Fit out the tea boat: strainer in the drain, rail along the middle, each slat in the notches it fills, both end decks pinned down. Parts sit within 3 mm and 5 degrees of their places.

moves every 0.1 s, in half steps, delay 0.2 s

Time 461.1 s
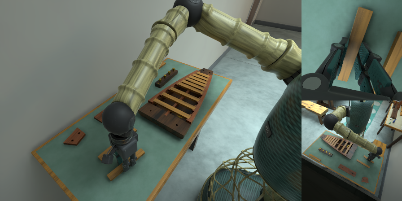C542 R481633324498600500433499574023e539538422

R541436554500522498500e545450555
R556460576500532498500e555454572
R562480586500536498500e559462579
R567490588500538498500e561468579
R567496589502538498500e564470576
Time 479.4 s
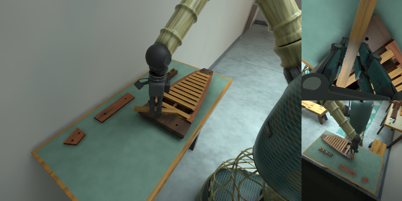C542 R513619379498600500521500598023e586490441

R569504550502548500500e560464501
R554512539502538500500
R537516529500528498500
R520516516500516498500
R510514506502506500500
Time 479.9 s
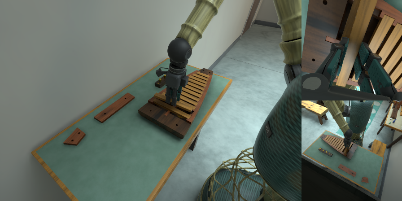C542 R530622392499600500559500581023e600482442

hold
R500500500
hold
hold
R500500498
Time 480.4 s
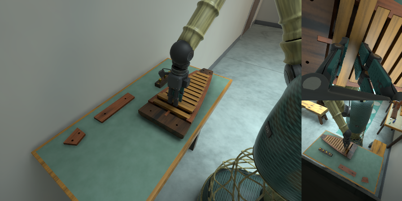C542 R531623392499600501560500580023e600481441

R500502498
R500504500
R500506500
R500506500
R500506500
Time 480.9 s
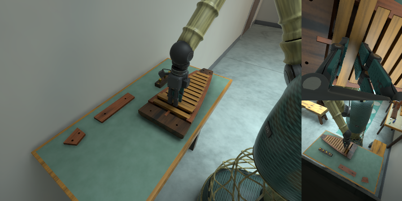C542 R531625392499600501560499580023e599481440

R502508500
R502508500
R500510500
hold
R500500498
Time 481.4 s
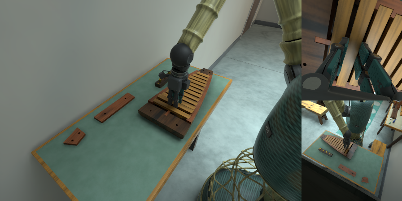C542 R531627392499600501560499580023e598481440

hold
hold
R500500500500500500510
R500500500500500500507
hold
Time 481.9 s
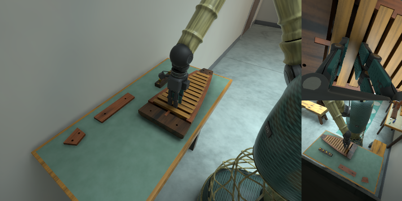C542 R531626392499600501560500580033e598481440

hold
R500500500
R498486500500498500500
R488474501500494500500e513504520
R460472503500476500500
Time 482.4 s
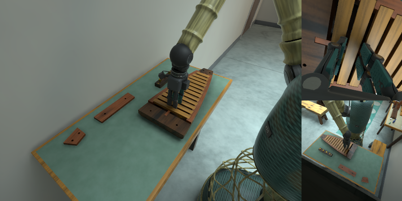C542 R530624392499600501559500581031e599481440

R428480508500456500540
R408494510500444498540e452556543
R404504509500440500540e441564540
R404508509500440500528e440564532
R404508509500442502500e442562523
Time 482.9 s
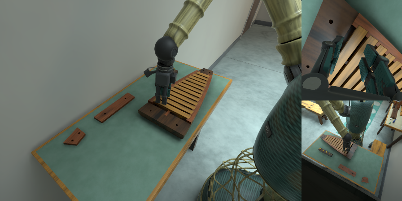C542 R509621395499600500517500599072e590493451

R403510507500442502500e442562517
R404510509500440502500e443562513
R404510509500440502500e444562508
R406510509500442502500e447560502
R410514508500444502500e448560497
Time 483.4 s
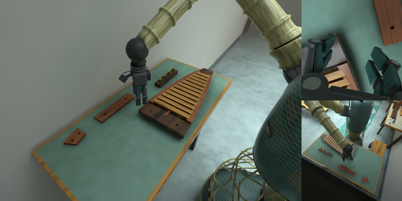C542 R485624397500600500467499594072e574511455

R413516507500448502500
R424522507498454502500
R437524504498460502500
R453528502501470504500
R467526501501482504500
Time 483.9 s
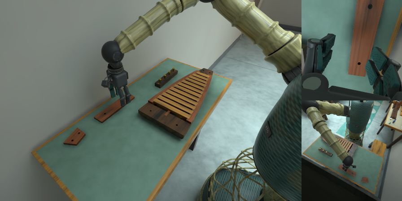C542 R462629400500600499426500567072e561526453

R482520500500490502500e485522497
R494514499e492516502
R500508500
R500502500
hold
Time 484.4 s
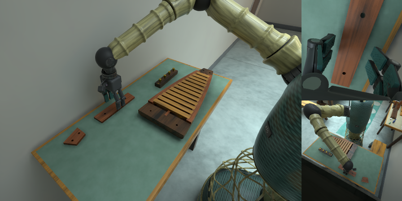C542 R458634400499600500421499562073e557532453

hold
R500510500
R500518500
R500522498
R502520498
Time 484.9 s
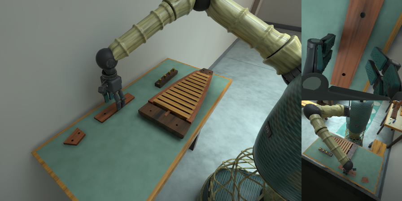C542 R458637400499600500421499562072e556532452

R502512500
hold
hold
R500500498500500500460
R500500498500500500460
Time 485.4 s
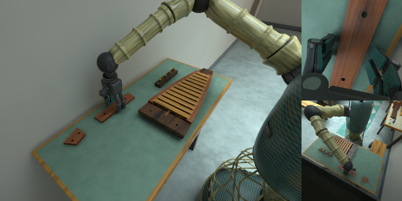C542 R458639400499600500421499562073e556533452

R500500500500500500460
R500500500500500500490
R500500500500500500490
R500500500500500500490
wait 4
R502484498500498500500
R507468496500494500500
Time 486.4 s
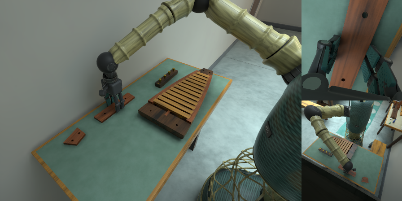C542 R458639400499600500421499562054e556534452

R526448488500480500500e523474513
R546438477502464500500e533470521
R563448471502452500500e537472527
R572468465500444498500
R576480464500442498500
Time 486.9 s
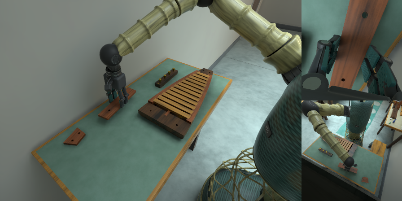C542 R467627396498600500408498540054e563527456

R578482464500442498500e530490526
R576482464500440498500e529496528
R576484464500440498500e526496525
R577484466500442498500e526496523
R578484464500440498500e523498521
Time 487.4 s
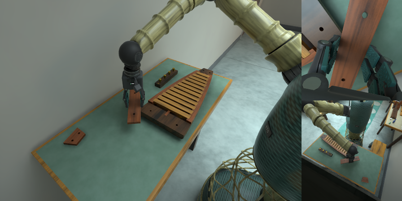C542 R490622385499600500402499479054e571524463

R578488464500440498500e520500518
R574492465500442498500e516502517
R569498468500446498500e511504514
R561506472500452498500e507506511
R548516477500464498500e500510508
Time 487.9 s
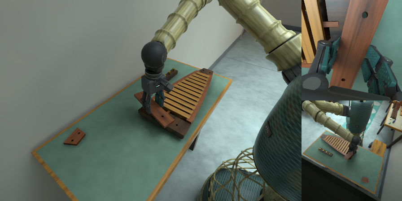C542 R510619376499600500427499432054e576523468

R533518482500476498500
R516518490500486498500
R507514496
hold
hold
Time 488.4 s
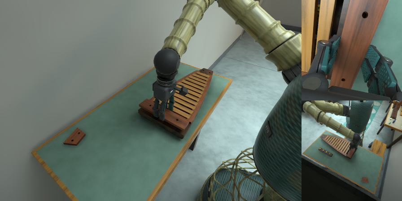C542 R517624373500600500439500420054e575525469

R500500498
hold
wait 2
R500500500
R500504500
R502508500
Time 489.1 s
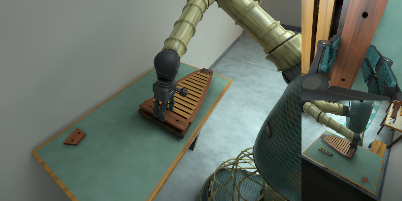C542 R517624373500600500439500421054e575525469

R502510500
R500508500
R500508500
R500508498498500500500
R500510498
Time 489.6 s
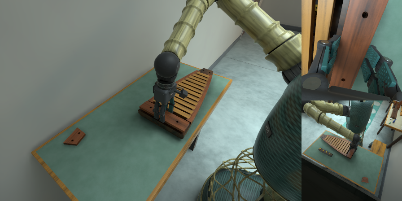C542 R517627373500600500439500421054e575526469

hold
R500502500
hold
hold
hold
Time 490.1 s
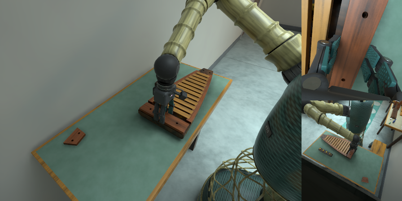C542 R517628373500600499439499421054e574527469

R500500500500500500510
R500500500500500500505
hold
hold
hold
hold
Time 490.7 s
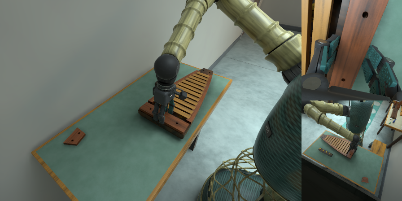C542 R517628373500600499439499421059e574527469

R500492500
R500478502e509496504
R501468524e527496521
R501468561e550500542
R500474590500500500469e564510557
R498486603e569520562
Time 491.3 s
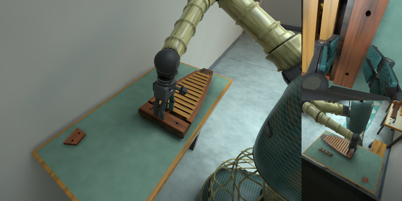C542 R517623380500600499439499421059e581526474

R500496609e571524560
R500500609e570526556
R500498611e569528552
R500500611e568528546
R498500611e565528541
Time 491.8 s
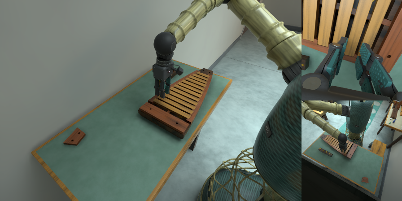C542 R517621412500600498439499421028e600533491

R499500607e562526537
R498500601e554526531
R499504595e547526526
R499512578e535520519
R500518555502502502500e523518513
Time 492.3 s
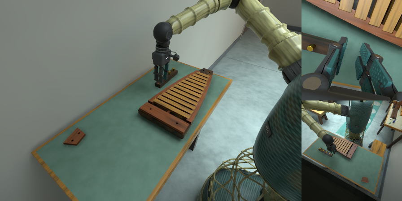C542 R516621438500600498439499421028e617541501

R500518535
R500514516502500500500
R499510506
hold
hold
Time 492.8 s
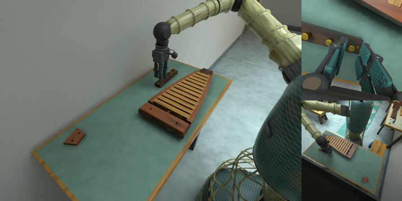C542 R516625448500600499439499421028e620544503

hold
R500512498
R500524498
R500526498
R500522498
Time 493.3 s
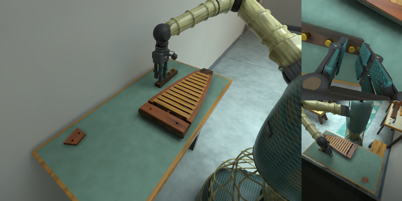C542 R516628448500600499439500421028e620545503

R500512498
hold
hold
R502500500500500500472
hold
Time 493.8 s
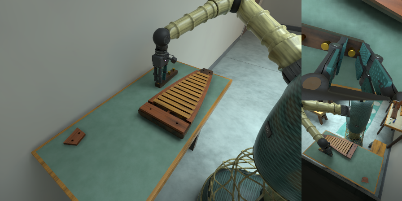C542 R516631447500600499439500421028e619546503

hold
hold
hold
hold
R500484498
R499464496e504494499
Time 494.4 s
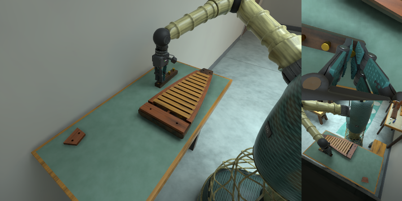C542 R516631448500600499439500421009e619546503

R497440486e503482495
R493426469e493468487
R486434438e470460476
R482458410e447460467
R477480397e434462462
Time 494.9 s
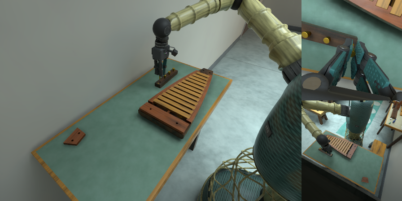C542 R515616440500600499439499421009e617540500

R476490393e429468458
R478496392e428470455
R476498393e427474451
R476498395e429476448
R477500397e430478446
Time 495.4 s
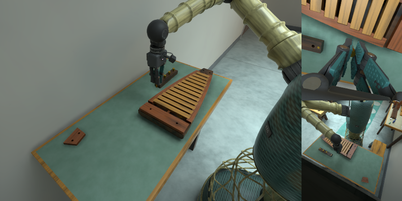C542 R508613408500600500439500421009e597530488

R479502404e435482447
R483506414e442486452
R488514435e457494463
R490518455e468502474
R494516475
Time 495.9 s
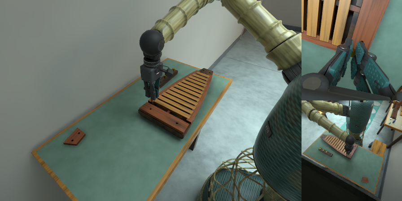C542 R503615387500600500439500421009e580525473

R497512488
hold
R500502500
hold
hold
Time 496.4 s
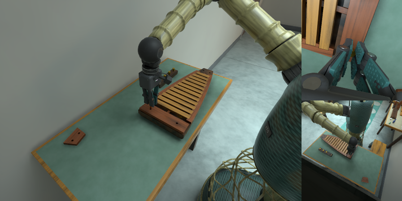C542 R503618383500600499439499421009e577526471

hold
R500502500503500503500
R500506500503500505500
R502508500503500503500
R502508500
R500510500
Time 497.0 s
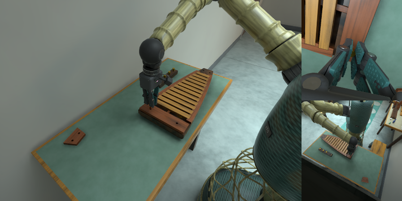C542 R503619383498600501439499421009e577525471

R500510498
R500510498
R500508500
R500508500
R502510500
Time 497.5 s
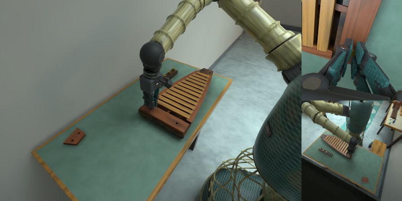C542 R503622383498600501439500421009e576526470

R502510500
R500508498
R500508498
R500510500e497510503
R500510500
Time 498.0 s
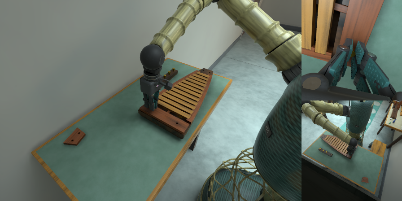C542 R503624383498600501439500421009e576527470

R500508500
R500504498
hold
hold
R500500500
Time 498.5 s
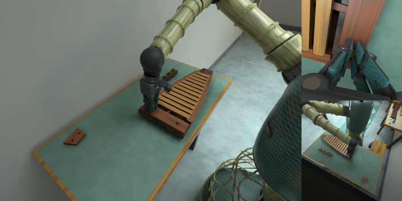C542 R503626383498600501439500421009e575528471

hold
hold
hold
R500500500500500500512
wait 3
R500498498
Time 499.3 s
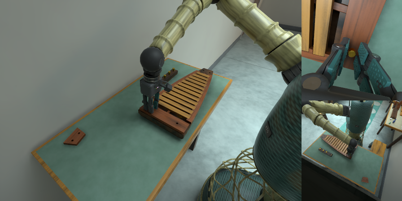C542 R503626383498600501439500421021e575528471

R500488500
R500476502
R508468527500502500500
R517468560500506500507e555496543
R526476587500510500500e571508560
R530492598500510498500e573516561
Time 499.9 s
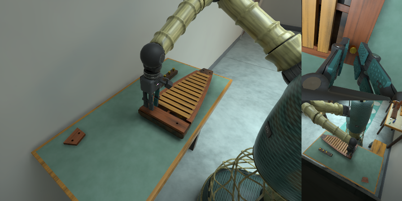C542 R504621388497600501438499422021e582526475

R531502602500510498500e577520561
R529502602500512498500e578522556
R529502600500512498500e577524552
R529504600500510498500e576526548
R528504598502510498500e573528543
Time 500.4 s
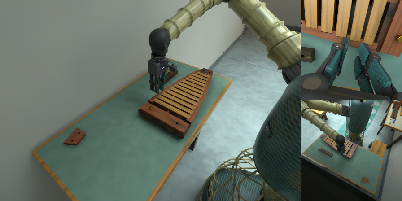C542 R513619418498600500429499429028e603532492

R528504596502510500500e572528537
R526506588502510500500e567526532
R524506581500508498500e558528528
R521508573500508498500e550526524
R519512567502508498500e543524519
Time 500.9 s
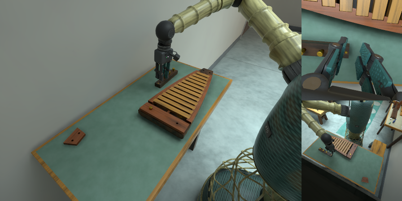C542 R519621441499600499424499436028e623541502

R514514554502506500500
R510514537502504500500
R507514521
R504512509
R501508504
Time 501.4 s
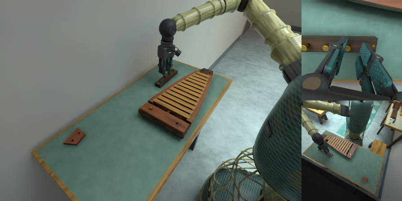C542 R524624456500600499420499440028e631546506

hold
hold
hold
hold
R500510498
R500522498
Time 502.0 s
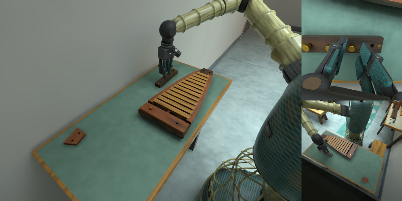C542 R524626457500600500420500440028e632546506

R500526500
R500522500
R502512500
hold
hold
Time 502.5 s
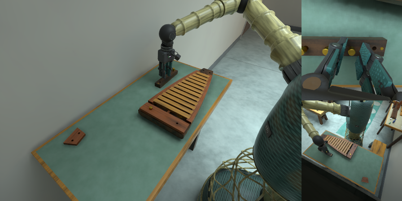C542 R524631458500600500420500440028e631547506

R500500498500500500472
hold
hold
hold
hold
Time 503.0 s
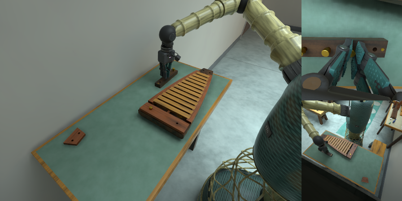C542 R524631457500600500420500440009e630547506

hold
R500484498
R500464498e508496500
R500436492e510486498
R502416481e506472492
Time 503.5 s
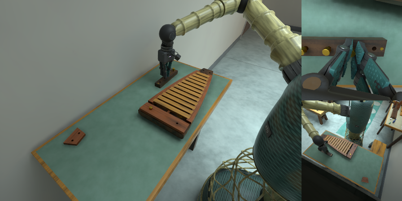C542 R524626457500600500420500440009e631547506

R503424448e491462486
R505448415e471462480
R506474398
R507492392
R508500388e447466473
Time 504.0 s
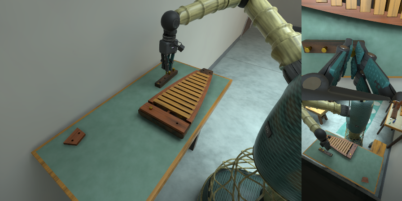C542 R525612438500600500420500440009e627537502

R507502386e442468470
R508502390e441466464
R508502390e438466461
R508502388e435466455
R506502390e431466450
